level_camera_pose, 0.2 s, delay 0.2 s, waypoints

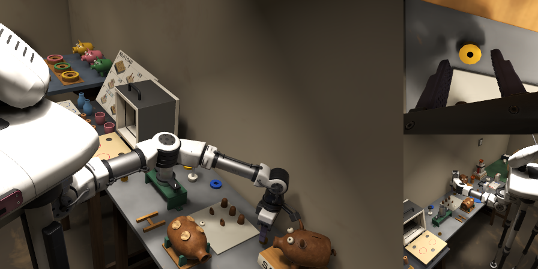R 297 964 939, -1 100 0, -47 0 -88, 48. Base. Camera 1012, 4 53 85, 100 -8 0
R574741485499600500453500412048 B500500500

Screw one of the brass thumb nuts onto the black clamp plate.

R574749485
